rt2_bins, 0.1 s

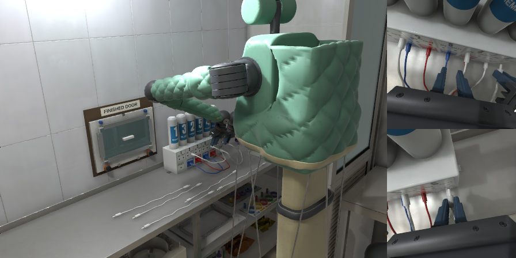R 701 -351 105, 40 3 -92, 8 -100 0, 12. L 667 -209 144, 41 4 -91, 8 -100 0, 23. Base. Camera -763 1078 880, 75 -59 -31, -63 -78 -4

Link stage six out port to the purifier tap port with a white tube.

0 131 128 128 128 128 128 255 128 128 128 128 128 128 201 128 128 128
